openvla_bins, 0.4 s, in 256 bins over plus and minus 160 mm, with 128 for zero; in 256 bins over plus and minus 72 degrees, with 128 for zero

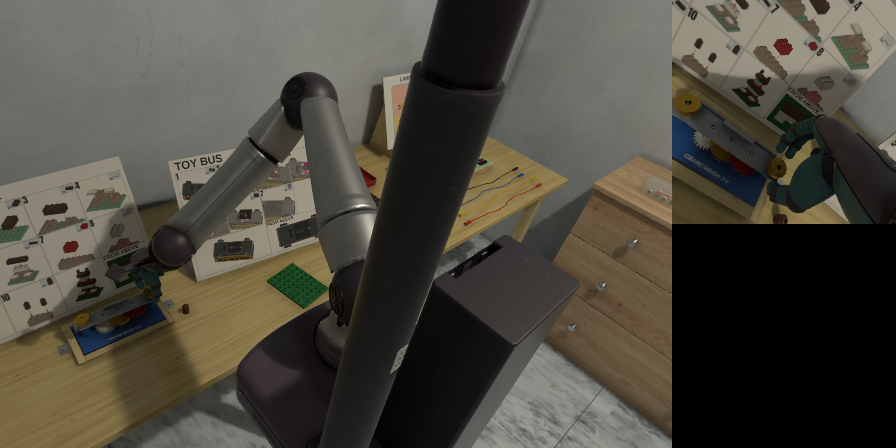R -408 143 1007, -14 78 61, -67 -53 52, 37, tips 14 20 124, 24 73 125, 6 73 125, -10 41 66, -21 39 60. Base. Camera 1621, 14 -78 -61

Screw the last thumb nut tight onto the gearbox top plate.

126 128 128 141 60 75 99 128 128 128 128 128 128 128 128 128 128 128 128 128 128 128 128 128 128
